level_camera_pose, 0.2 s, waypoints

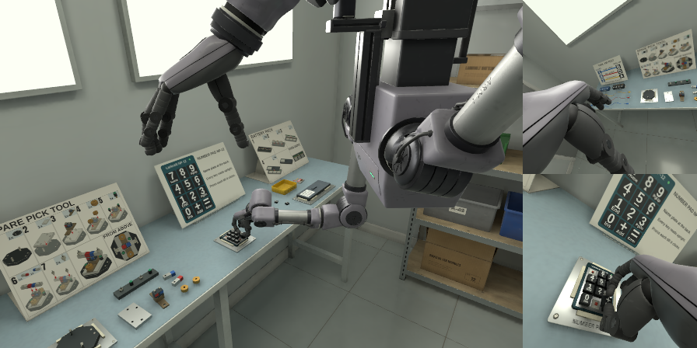R -102 727 1095, -5 100 0, -61 -3 79, 4, tips 15 32 109, 22 57 110, 5 45 63, -12 43 55, -28 40 51. L -90 128 429, 0 100 0, 100 0 -4, 96, tips 15 12 123, 26 -105 124, 5 -106 125, -16 -106 122, -40 -102 103. Base. Camera 759, -1 39 92, 100 3 0
R475682524495600500439497579004t500500500i500500500m500500500r500500500l500500500 L478532357500600500600500496096t500500500i500500500m500500500r500500500l500500500 B500500500

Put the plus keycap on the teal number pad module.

R474682524495600500439497579001t501508497i500493496r500499501
